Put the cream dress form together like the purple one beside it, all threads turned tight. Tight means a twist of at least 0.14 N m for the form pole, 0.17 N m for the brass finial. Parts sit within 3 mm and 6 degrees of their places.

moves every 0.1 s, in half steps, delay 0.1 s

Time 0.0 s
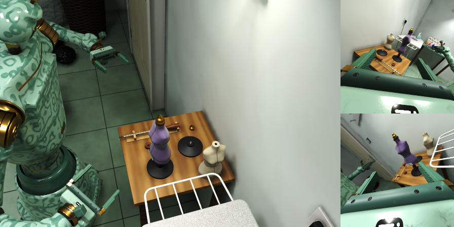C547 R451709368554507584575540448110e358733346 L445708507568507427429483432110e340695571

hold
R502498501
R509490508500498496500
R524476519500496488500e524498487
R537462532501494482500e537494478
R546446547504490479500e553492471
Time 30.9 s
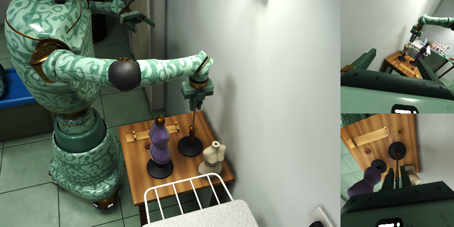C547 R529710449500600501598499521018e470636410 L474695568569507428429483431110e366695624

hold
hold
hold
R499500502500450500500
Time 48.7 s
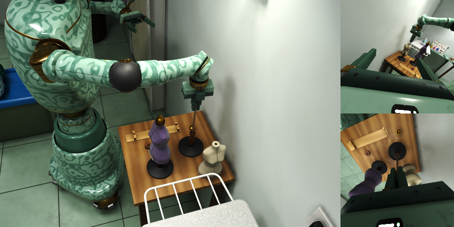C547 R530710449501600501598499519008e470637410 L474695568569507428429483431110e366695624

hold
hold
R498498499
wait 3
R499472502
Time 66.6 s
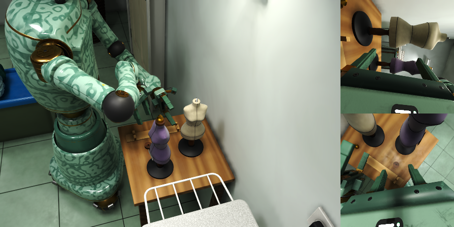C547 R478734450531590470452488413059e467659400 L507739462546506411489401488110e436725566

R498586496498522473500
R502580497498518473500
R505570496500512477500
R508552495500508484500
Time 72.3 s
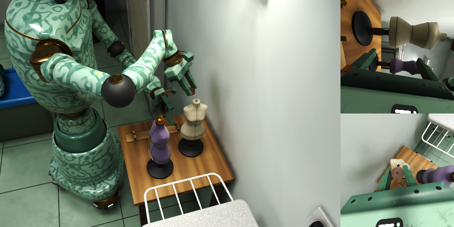C547 R527690450552581473454500411034e466644400 L507739462546506411489401488110e436724565

R531510479
R519510488
R504510498
R497512501
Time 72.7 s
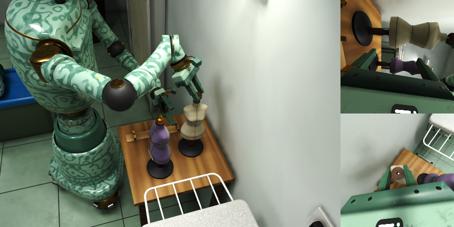C547 R532692447552581473454500411034e466647400 L507739462546506411489401488110e436724565

R497510501
R500504500
R500500500
hold
hold
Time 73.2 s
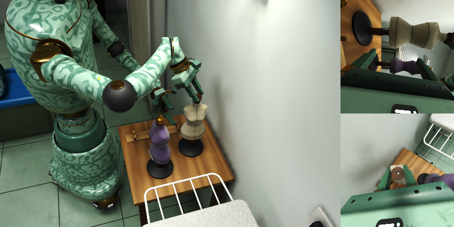C547 R532694447553581473454500411034e466648400 L507739462546506411489401488110e436724565

hold
R499508502
R499514502
R498518499
R498516499
R500510500
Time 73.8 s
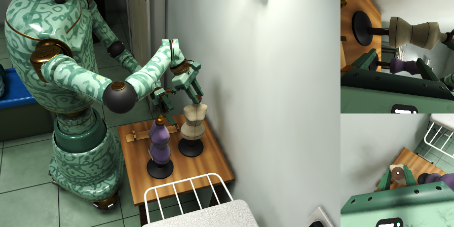C547 R532697447552581473454500411034e466650399 L507739462546506411489401488110e436725565

hold
hold
hold
R497504501500500500526
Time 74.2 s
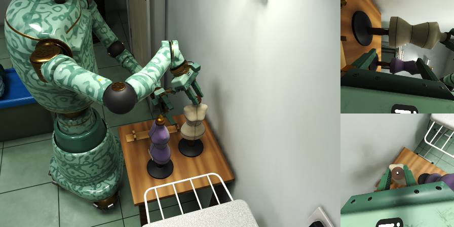C547 R532697447553580472454500411034e466650400 L507739462546506411489401488110e436724565

hold
R500500500
hold
hold
hold
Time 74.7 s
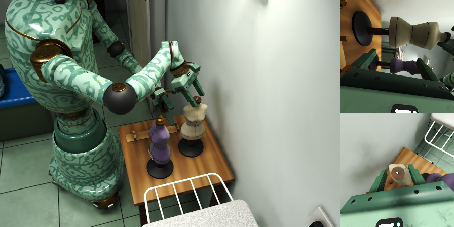C547 R532698447553580472454500411060e466650400 L507739462546506411489401488110e436725565

R491472504 L482498515499502497500
R483448508 L462496528500506493500
R479442515500502500500 L438496537502512485500
R478458524499504502491 L425500539505514480500
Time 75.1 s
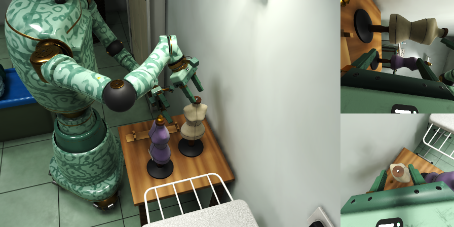C547 R529689449553580472454500411060e466645400 L500739467542504409483402488110e431726572

R474492547496506502500 L425506534506512478500
R470526568496510502500 L433508529504508482500
R469554577497512501500 L450506524501504487500
R472570577496512500500 L465504519500502493500
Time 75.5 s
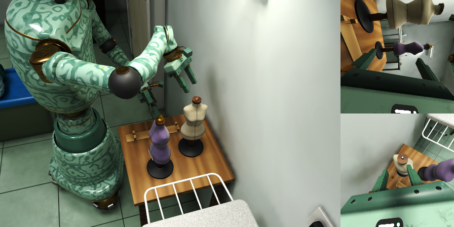C547 R523693462550580467448498415051e472642411 L486740474537502407470406486110e420729580

R481584570496510500500 L481502507
R489590561498508499500 L493500503
R498598550501508498500 L500500500
R505602538500508496500
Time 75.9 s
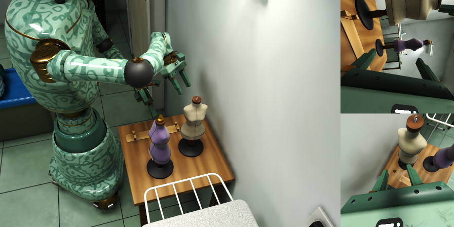C547 R520713475548579462442496419051e479650428 L484741475537501407469406486110e418730581

R512608526500506496500
R519608514502504497500
R527610502502502497500
R531606495501500494500
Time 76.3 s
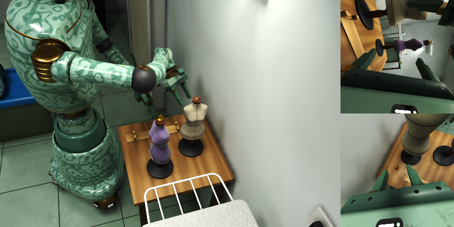C547 R524736479548578460438498422051e480667436 L484741474537501407469406486110e418730581

R530596490
R526582488502500497500
R519558488
R512538491
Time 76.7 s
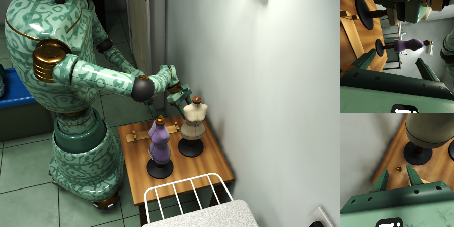C547 R530754477549577460437500422051e477679440 L484741474537501407469406486110e418730581

R506520494
hold
hold
R501498498
hold
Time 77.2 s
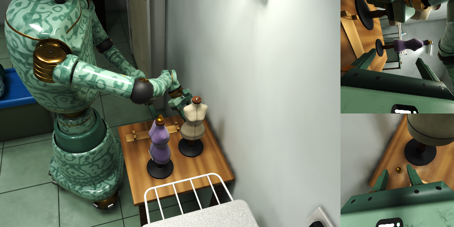C547 R530757476549577460437500422051e477680440 L484741475537501407469406486110e418730581

hold
hold
R504520498
R508542495
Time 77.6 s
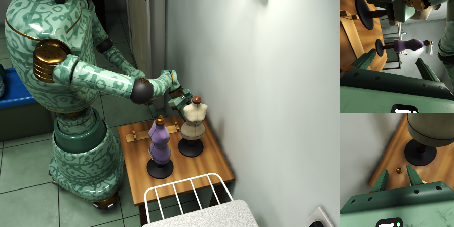C547 R531759476549577460437500422051e476681441 L484741474537501407469406486110e418730581

R511552493
R512550491
R512544491
R509534494
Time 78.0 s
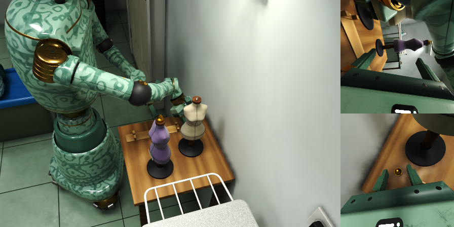C547 R534770474549577460437500422051e474688445 L484741474537501407469406486110e418730581

R505518496
R501506498
hold
hold
hold
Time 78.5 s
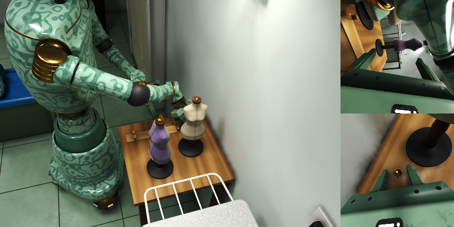C547 R534772474550577460437500422050e473689446 L484741475537501407469406486110e418730581

R498498499
R498496499500500500460
R498496499500500500460
R498496499500500500460
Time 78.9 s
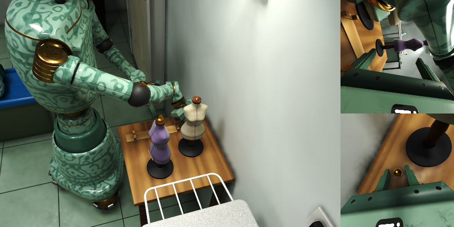C547 R534772474550577460437500422026e473689445 L484741474537501407469406486110e418730581

hold
R500494500
R500474500
R499448502e515466483
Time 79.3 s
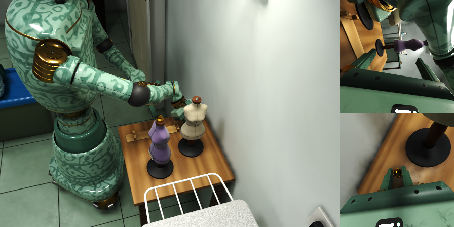C547 R534769473550577460437500422024e474688444 L484741475537501407469406486110e418730581

R499422513e519452484
R499408525e519448488
R496402530500498500500e518446490
R490398529499496502500e515442490
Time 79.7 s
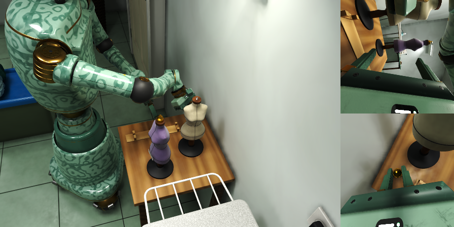C547 R534751478550577461438501421024e478677440 L484741475537501407469406486110e418730581

R486396519499496502500e512440484
R482396510498496499500e509436477
R478396498500496500500
R473396486499496502500
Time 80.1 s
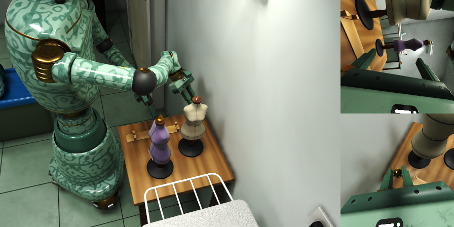C547 R530729480552577463441501419024e480663435 L484741475537501407469406486110e418730581

R472398473499496502500
R472404465499496502500
R473408456499496502500
R474412447500496500500
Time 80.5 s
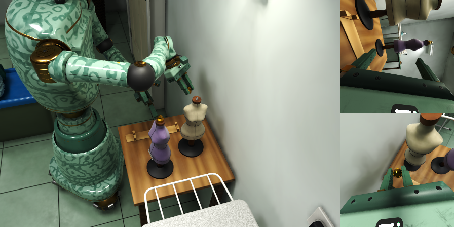C547 R524708473553577465445500417024e478649424 L484741475537501407469406486110e418730581

R477416437
R481424432499498502500
R489438433499496502500
R499454436
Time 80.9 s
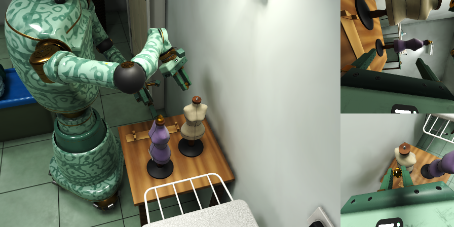C547 R521692459554577467447501415024e471640409 L484741475537501407469406486110e418730581

R509476451
R514490469
R511498486
hold
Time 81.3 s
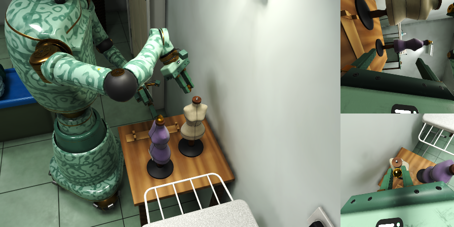C547 R523689452554577467447500415024e467640403 L484741474537501407469406486110e418730581

hold
hold
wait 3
R515500490
R532504482
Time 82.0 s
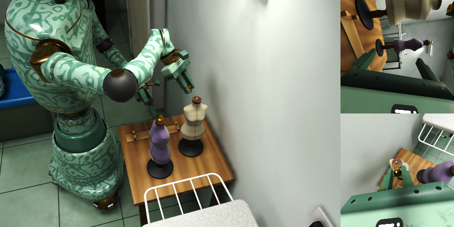C547 R524689452554577467447500415024e467641403 L484741474537501407469406486110e418730581

R537508478
R534510479
R519512488
R505512496
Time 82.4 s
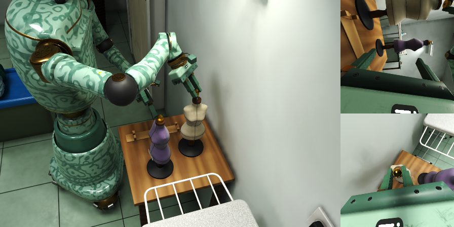C547 R531691448554578467447500415024e467644402 L484741474537501407469406486110e418730581

R498510499
R497508501
R499506502
hold
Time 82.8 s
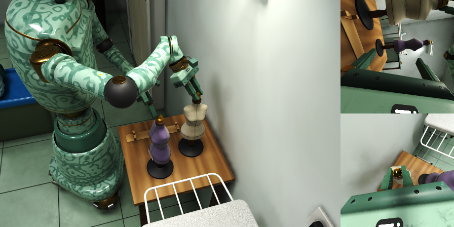C547 R531693447554577467447500415024e467646402 L484741474537501407469406486110e418730581

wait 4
R499498502
hold
hold
R499498502500500500527
hold
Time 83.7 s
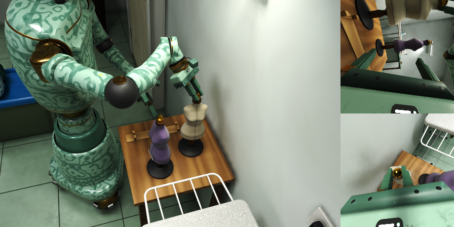C547 R531694447554577467447500415024e468646402 L484741474537501407469406486110e418730581

hold
R498500499
hold
hold
